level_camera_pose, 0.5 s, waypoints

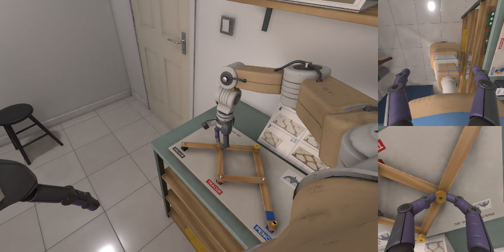R 130 575 522, 0 100 0, -27 0 96, 18, tips 0 -18 145, 0 17 146. L -211 290 87, 0 100 -1, 76 0 65, 126, tips 0 75 146, 0 -74 147. Base. Head -40 42. Camera 639, 0 67 74, 100 0 0
R533644380500600500473500596018t500500500i500500500 L447572272500600499576500565126t500500500i500500500 B500500500 E500500

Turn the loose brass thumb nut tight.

R532644380500600500503500600003t500522489i500467482
